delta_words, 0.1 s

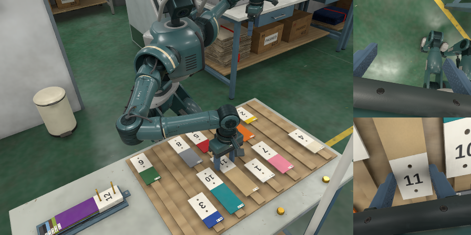R 125 746 644, 0 100 0, -85 -1 -53, 55. L 356 556 1356, 1 100 0, -47 1 -88, 110. Base. Camera 1570, -4 63 77, 100 6 0

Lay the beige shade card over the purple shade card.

R up 6 tipaway 0 close 10
